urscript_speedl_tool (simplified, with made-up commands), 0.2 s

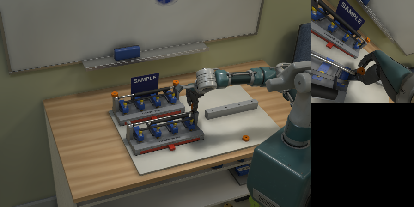R 202 1077 1434, 9 100 3, -26 -1 97, 23, tips 15 26 125, 24 62 125, 7 66 125, -10 43 56, -22 42 51. Camera 1197, 3 60 80, 100 -4 0

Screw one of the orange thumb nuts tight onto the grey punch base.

speedl(in_tool([-0.012, 0.013, -0.002, -0.02, 0.22, 0.00]), a=5)
rq_move(166)
set_thumb([-0.004, -0.033, 0.001])
set_index([0.000, 0.043, -0.001])
set_middle([0.000, 0.034, 0.000])
set_ring([0.002, -0.008, 0.018])
set_little([0.003, -0.009, 0.008])
